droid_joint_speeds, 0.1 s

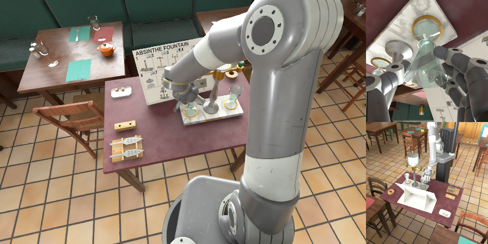R joints -13 30 27 118 -80 44 11, 556 235 892, 43 -15 -89, 34 94 1, 52, tips 0 -40 175, 30 19 177, 0 35 178, -30 28 178. Torso joints 732. Base. Camera 7 169 1585, 50 10 -86, 19 -98 0

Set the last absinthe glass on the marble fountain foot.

[-0.03, 0.08, -0.06, 0.00, -0.10, -0.05, 0.12, 0.76, 0.000, 0.000, 0.000, 0.000, 0.000, 0.000, 0.000, 0.000, 0.000, 0.000, 0.000, 0.000, 0.000, 0.000, 0.000, 0.00]
